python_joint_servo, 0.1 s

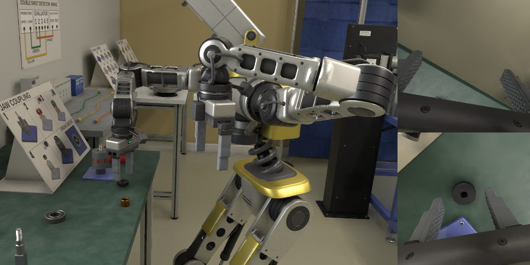R joints 90 35 -102 111 -94 79 -59, 388 -109 833, 0 0 -100, 70 71 0, 57. L joints 8 108 15 124 117 -98 37, 294 348 1043, 0 0 -100, 0 100 0, 110. Torso joints 351. Base. Camera 622 1091 1322, -36 -89 -28, -93 36 5
right.servo_j([1.566, 0.618, -1.779, 1.944, -1.648, 1.377, -1.030])
right.gripper.move(0.057)
left.servo_j([0.131, 1.878, 0.264, 2.159, 2.050, -1.715, 0.645])
left.gripper.move(0.110)
torso.move(0.351)
base.move(0.000, 0.000, 0.000)

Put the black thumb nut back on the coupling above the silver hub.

right.servo_j([1.539, 0.612, -1.795, 1.932, -1.679, 1.355, -1.030])
right.gripper.move(0.056)
